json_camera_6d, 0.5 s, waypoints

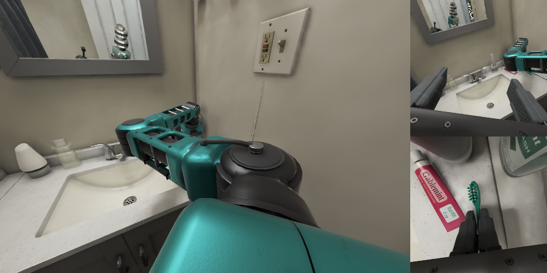R -76 39 737, -9 75 66, 91 -21 36, 9. L -282 36 8, -10 -40 91, 91 33 25, 94. Camera 1245, 0 -89 -46
{"right": {"position": [-0.076, 0.039, 0.737], "rotation": [-0.411, -0.628, 0.661, 0.908, -0.214, 0.361], "gripper": 0.009}, "left": {"position": [-0.282, 0.036, 0.008], "rotation": [0.400, -0.855, -0.329, 0.911, 0.332, 0.246], "gripper": 0.094}}

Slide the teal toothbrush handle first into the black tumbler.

{"right": {"position": [-0.105, -0.106, 0.709], "rotation": [-0.202, -0.936, 0.287, 0.979, -0.191, 0.066], "gripper": 0.000}, "left": {"position": [-0.282, 0.036, 0.008], "rotation": [0.400, -0.855, -0.329, 0.911, 0.331, 0.246], "gripper": 0.094}}
